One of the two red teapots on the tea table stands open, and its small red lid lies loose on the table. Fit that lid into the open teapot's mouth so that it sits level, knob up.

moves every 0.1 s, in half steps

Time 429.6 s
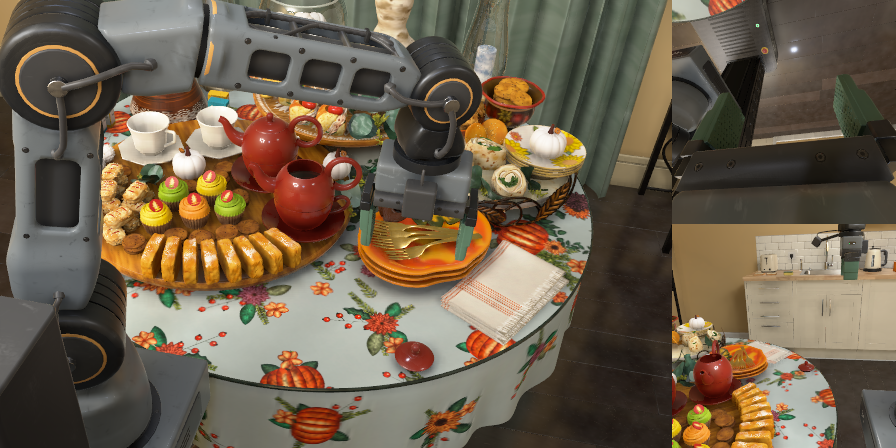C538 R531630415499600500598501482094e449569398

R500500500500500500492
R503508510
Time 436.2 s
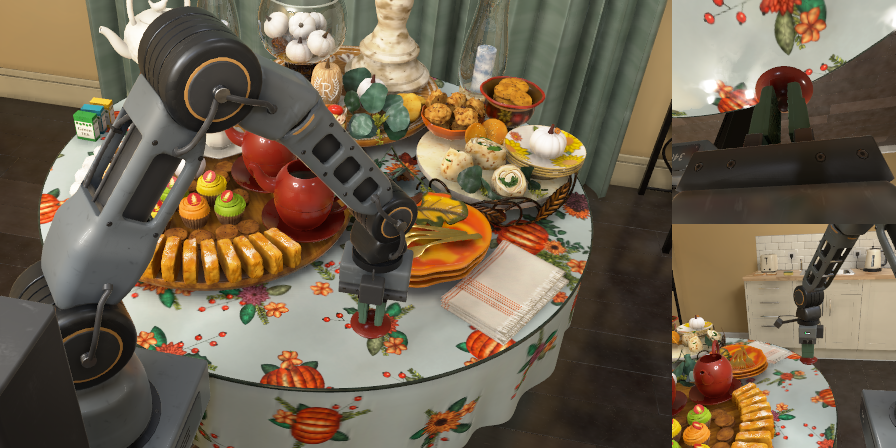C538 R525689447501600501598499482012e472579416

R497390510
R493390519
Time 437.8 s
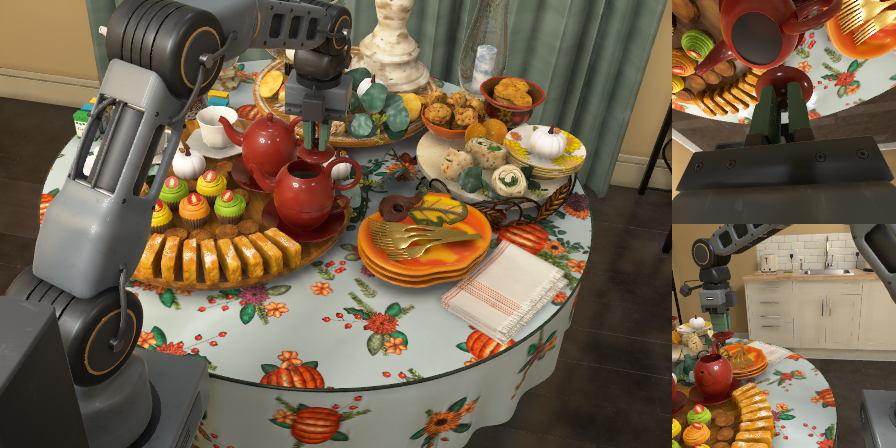C538 R501659511500600500598500483012e462586439

R481506558500500502500
R487504541
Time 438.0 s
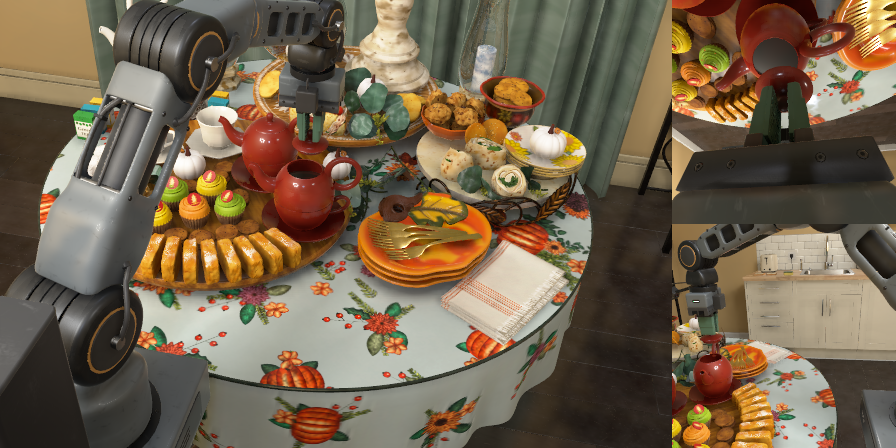C538 R498660518500600500598500483012e462590444

R494502521
R497502506
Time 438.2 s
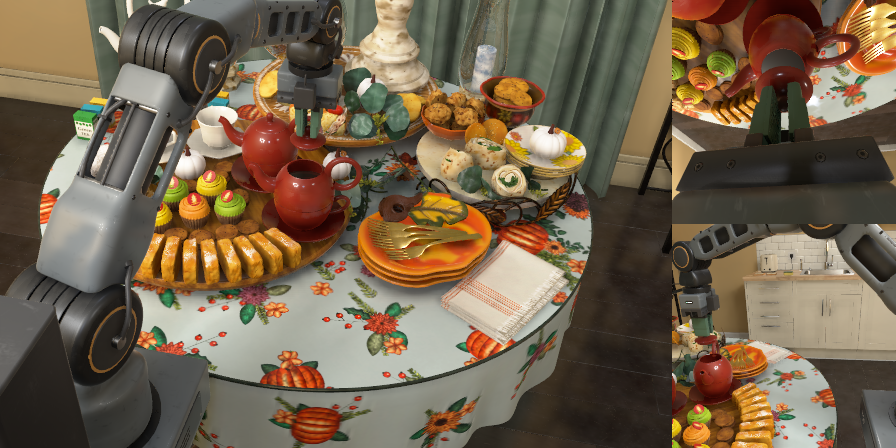C538 R498660520500600500598500483012e462591446

hold
R500500500
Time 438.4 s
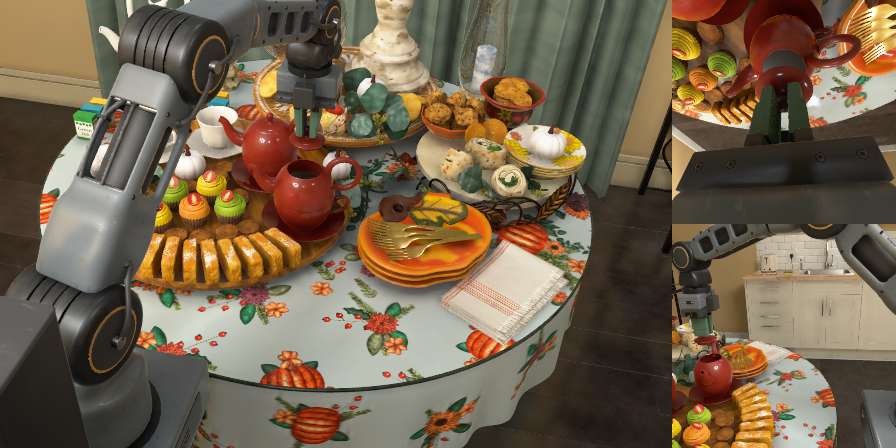C538 R497660520500600500598500483012e462591446

R500502500
R498518494502500498500
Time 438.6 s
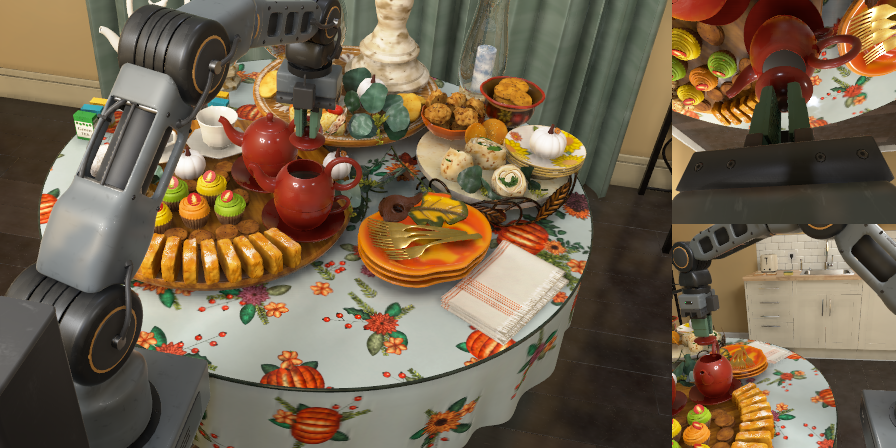C538 R497661520500600500598500483012e462591446

R495538490
R495548490502500498500
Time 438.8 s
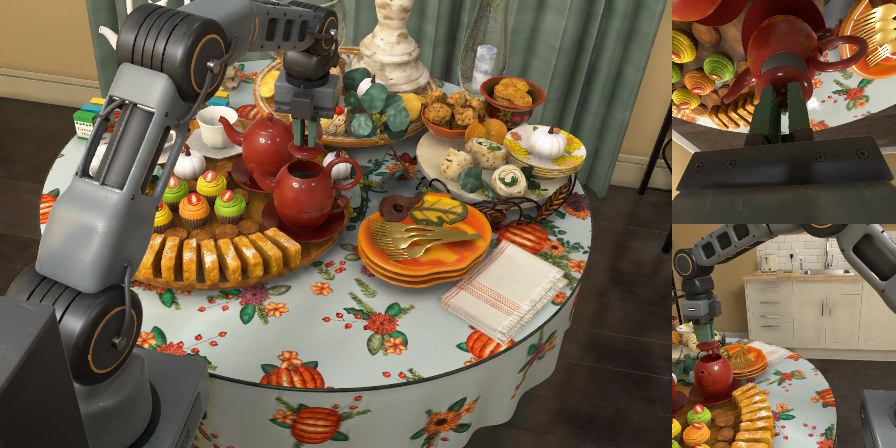C538 R497664520501600501598500483012e462591445

R498548494500500498500
R500540496502500496500
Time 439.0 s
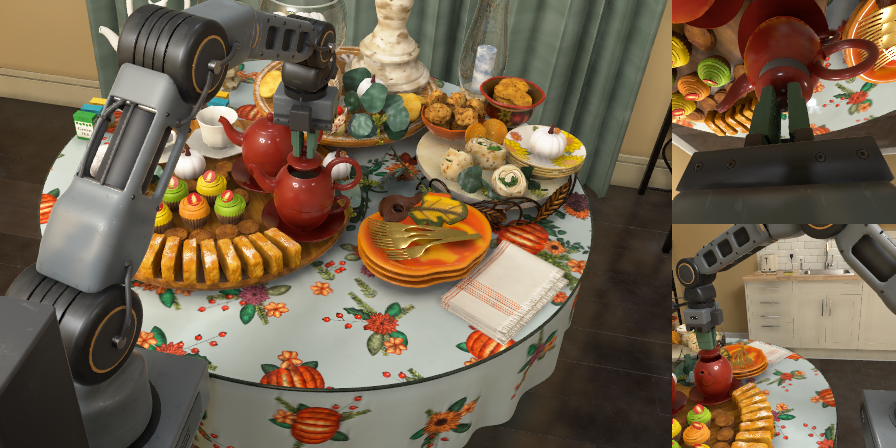C538 R497671519501600501598499483012e462591446

R500530498
R500520498
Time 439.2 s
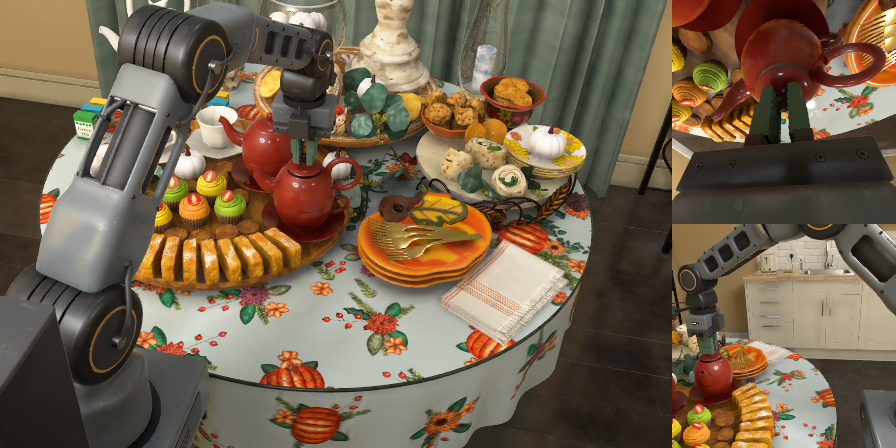C538 R497673519503600502598498482012e462591446

R500516500
hold
